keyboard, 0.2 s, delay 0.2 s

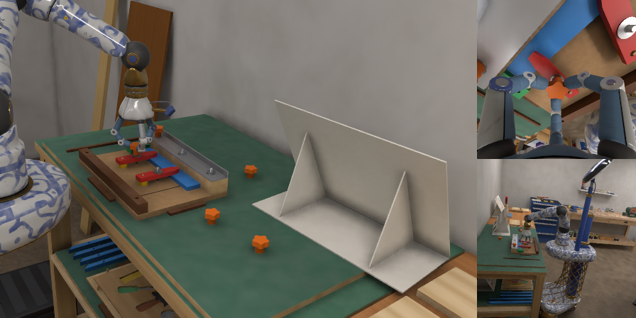R -239 518 1234, 0 100 0, -56 0 -83, 28, tips 0 -22 131, 20 11 132, -19 10 132. Base. Camera 593, 3 39 92, 100 -8 0

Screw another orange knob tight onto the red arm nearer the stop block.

> q2 thumb 0 -5 2 index 9 4 4 middle -9 4 5
